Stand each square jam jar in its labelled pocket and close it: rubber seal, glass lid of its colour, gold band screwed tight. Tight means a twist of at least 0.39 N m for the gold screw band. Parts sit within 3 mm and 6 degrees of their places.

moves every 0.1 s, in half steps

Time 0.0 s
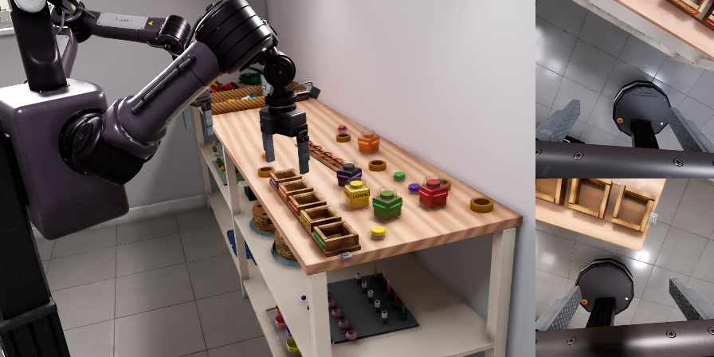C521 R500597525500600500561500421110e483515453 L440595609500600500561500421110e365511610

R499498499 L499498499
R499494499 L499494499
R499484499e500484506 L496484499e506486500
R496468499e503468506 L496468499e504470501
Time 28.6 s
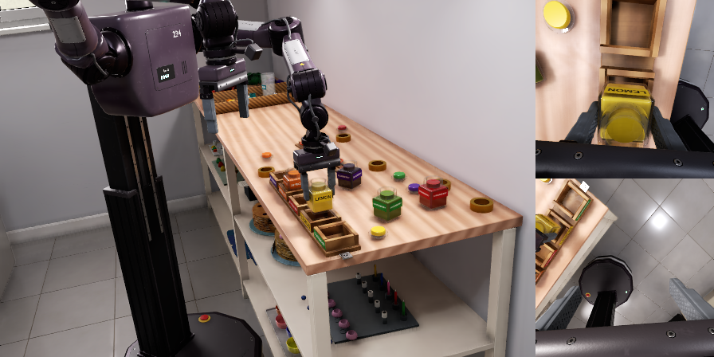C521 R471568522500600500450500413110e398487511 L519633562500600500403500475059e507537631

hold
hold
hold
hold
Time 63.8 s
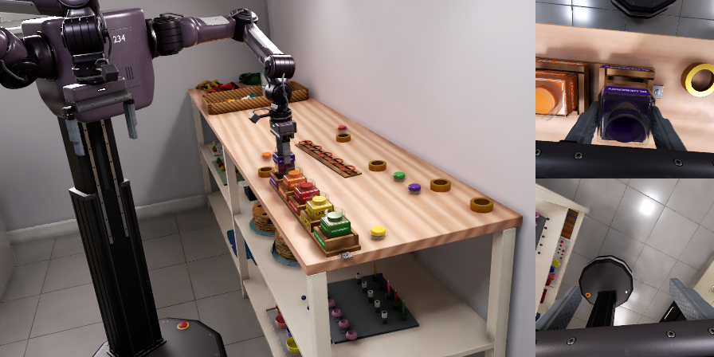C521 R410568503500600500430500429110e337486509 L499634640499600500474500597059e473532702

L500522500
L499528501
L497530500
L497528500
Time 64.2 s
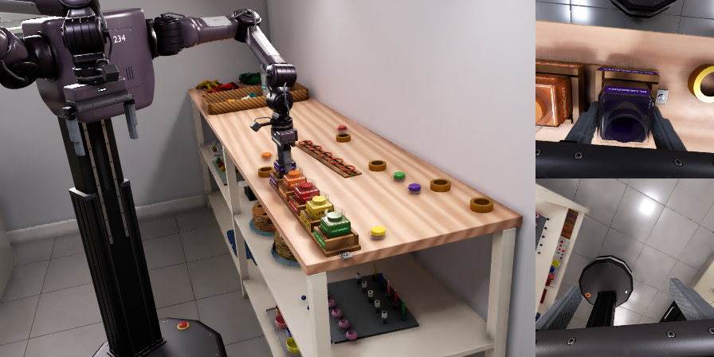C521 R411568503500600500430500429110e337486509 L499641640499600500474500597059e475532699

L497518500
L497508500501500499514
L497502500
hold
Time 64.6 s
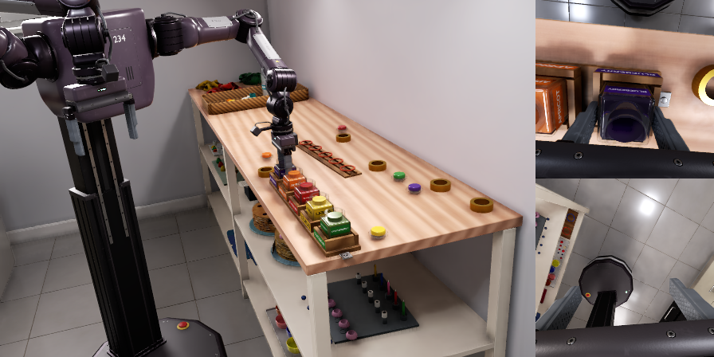C521 R410568503500600500430500429110e337486509 L499643640500600500474500597070e477532697

hold
hold
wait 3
L499500501
hold
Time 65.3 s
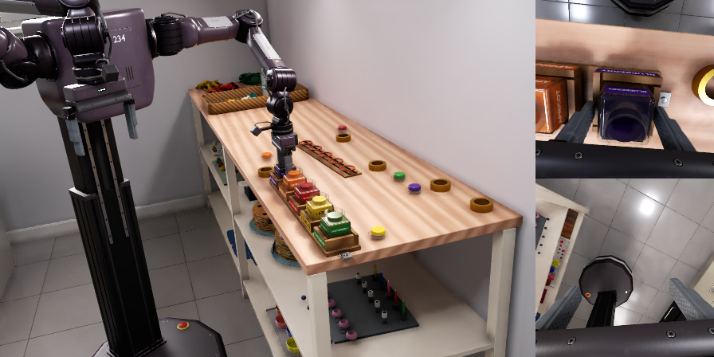C521 R411568503500600500430500429110e337486509 L499643640500600500474500597073e477532697

hold
hold
L497466500
L499432501500500500492
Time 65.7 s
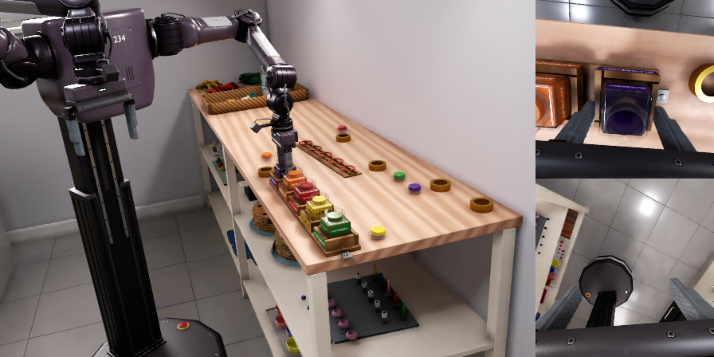C521 R411568503500600500430500429110e337486509 L500639640500600500474500597073e476532699

L499422507500494500500
L500428520500486500500
L505450541500476500500
L512474562500470500500
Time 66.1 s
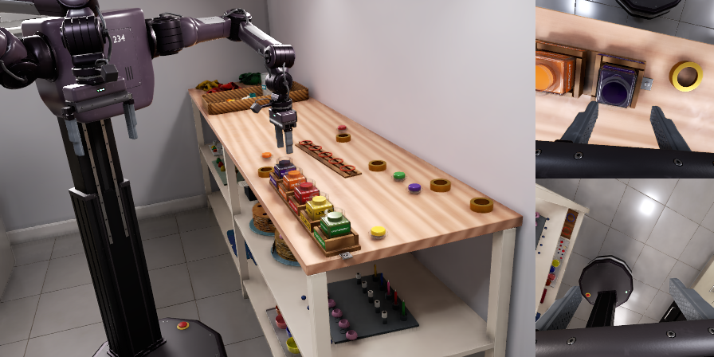C521 R410568503500600500430500429110e337486509 L501626646500600500461500592065e468532706

L515494573500466500500
L515506573500464500500e462506527
L513512572501466501500e468510522
L513514572500466500500
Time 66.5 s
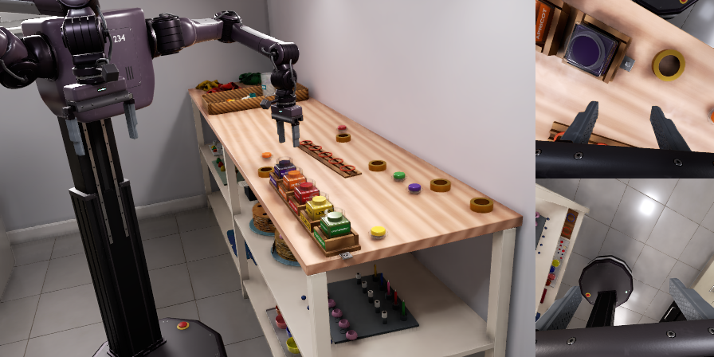C521 R411568503500600500430500429110e337486509 L505627663499600500438500579065e459533713

L513516572500464500500
L513516572501464499500
L513514572501466499500
L513514572500466500500
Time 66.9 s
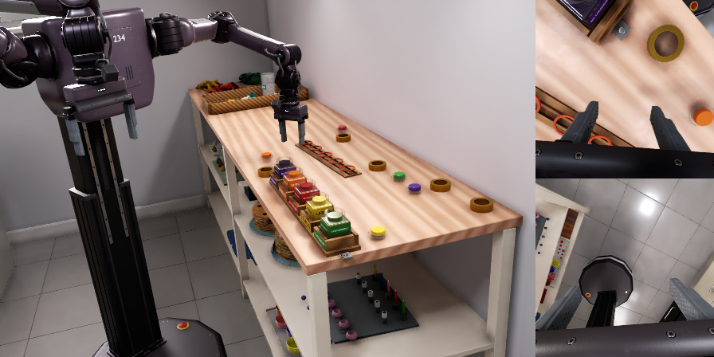C521 R410568503500600500430500429110e337486509 L508631679500600500419500559065e453533717

L513514572500466500500e485506507
L513514572501464499500e490510504
L513514572501464499500e494506503
L515516571500466500500e500502500
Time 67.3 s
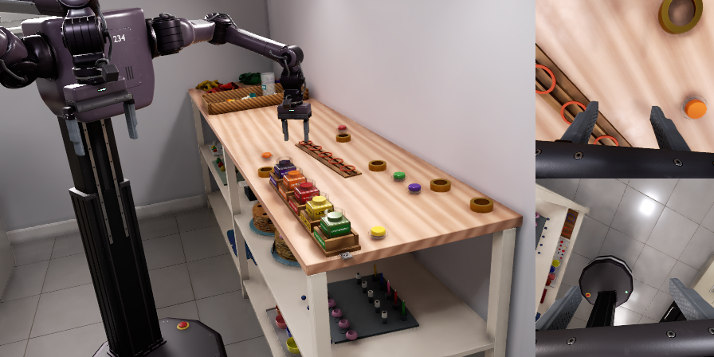C521 R410568503500600500430500429110e337486509 L512635695499600500406499535065e449534718

L513516572500466500500e501502499
L513514572501466499500e508504497
L513514572501466499500e513504496
L515514571500466500500e513508493
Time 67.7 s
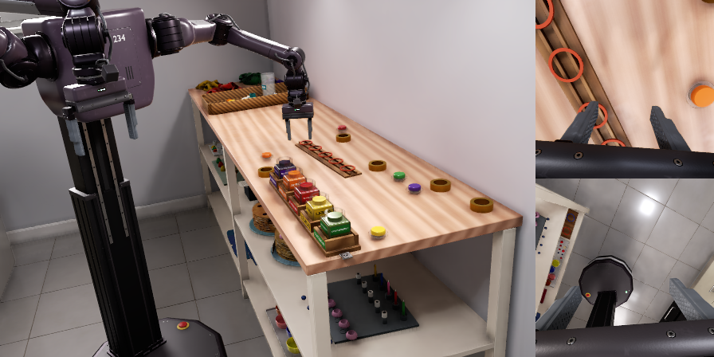C521 R410568503500600500430500429110e337486509 L515639711499600500400499510065e450535718

L515514571500464500500
L513514572501464499500
L512516571501466499500
L512518571500466500500
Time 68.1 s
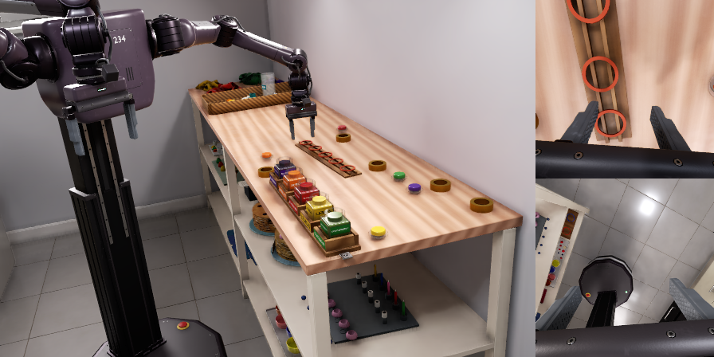C521 R410568503500600500430500429110e337486509 L519643727499600500402499482065e454536716

L513518566500466500500
L512516556501470499500
L506508534501482499500e528498480
L500500511e514494489
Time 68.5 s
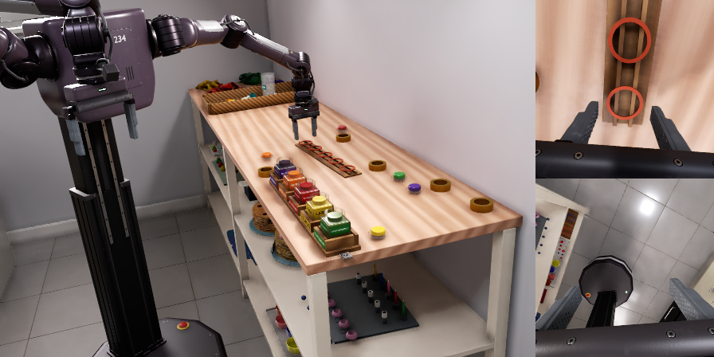C521 R411568503500600500430500429110e337486509 L522646737499600500406499465065e462537711

hold
hold
L494498500
hold
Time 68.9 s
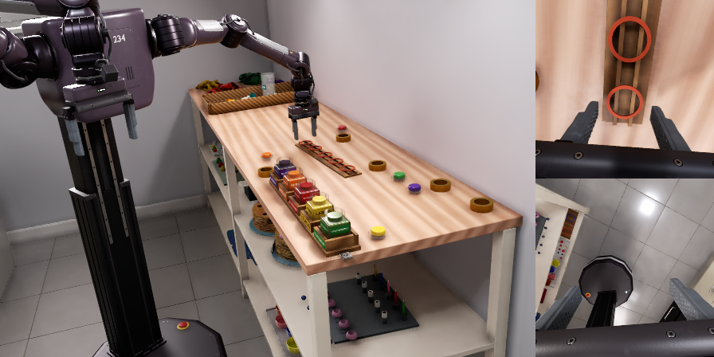C521 R410568503500600500430500429110e337486509 L521646737500600500406500465065e463536710

L500506500
L500520500501500499500
L497532497
L493532496500500500474
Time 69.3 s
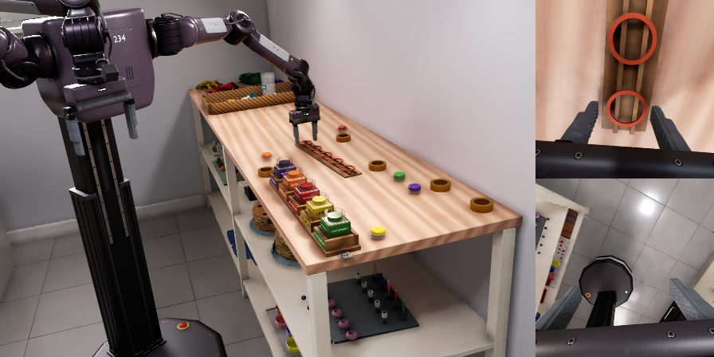C521 R411568503500600500430500429110e337486509 L522652737500600500406500465065e467534707

L493518496
L496504499
hold
hold
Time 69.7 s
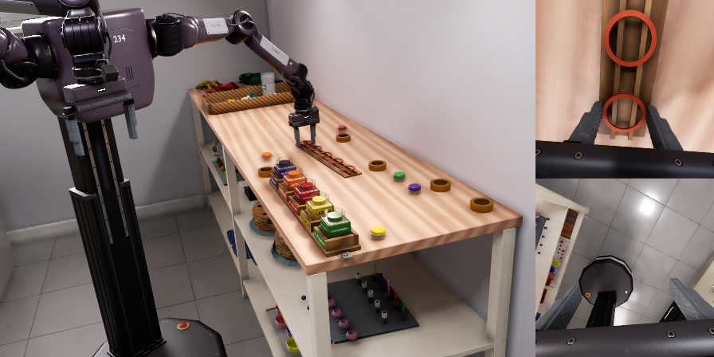C521 R410568503500600500430500429110e337486509 L521654737500600500406500465046e469533705

hold
hold
hold
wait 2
L496496499
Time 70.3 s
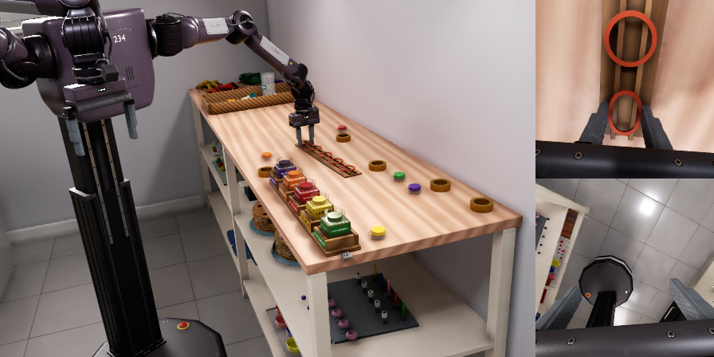C521 R410568503500600500430500429110e337486509 L521654737500600500406500465039e469533705

hold
hold
L493470485
L487446465e458474537
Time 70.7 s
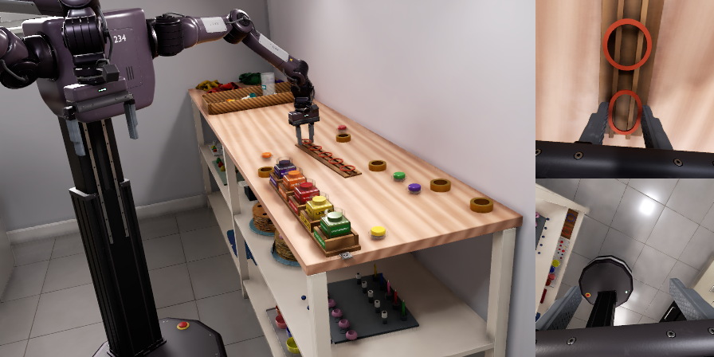C521 R411568503499600500430500429110e337486509 L521650734500600500406500465039e467533708

L480444438
L475454417
L476462404
L476470401
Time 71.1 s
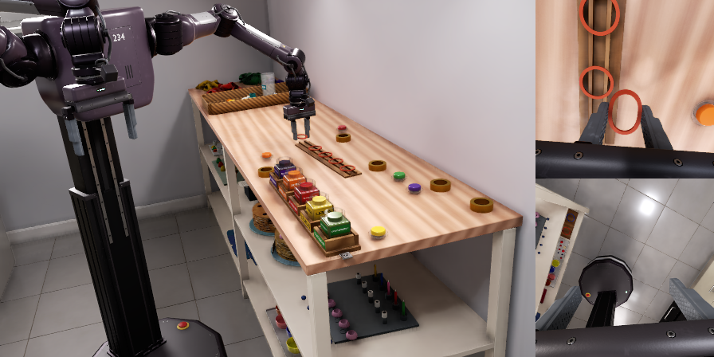C521 R410568503500600500430500429110e337486509 L516640716500600501406500465039e456527715

L476476401
L475476403499500501500
L474476401
L475476403
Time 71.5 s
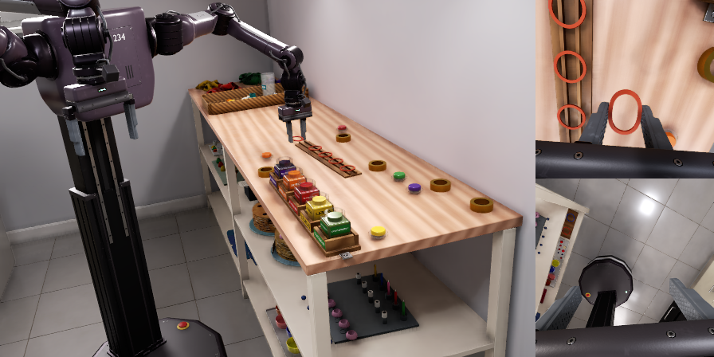C521 R411568503500600500430500429110e337486509 L511635694500600500406500465039e453526717

L474474401e506512497
L474474401e514514491
L475474403
L475476403500500500505
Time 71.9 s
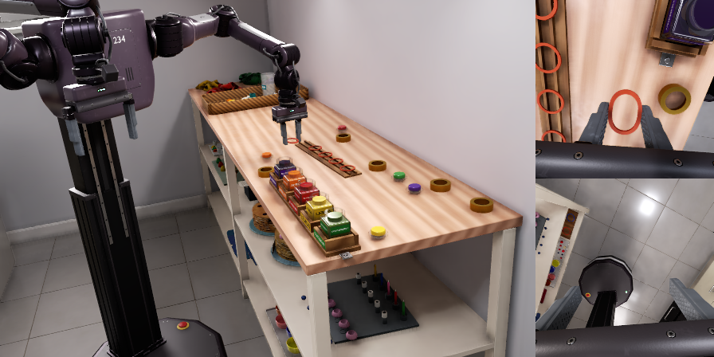C521 R410568503500600500430500429110e337486509 L506630672500600500406500465039e455528716

L476476401
L475476400
L474482401
L475492406
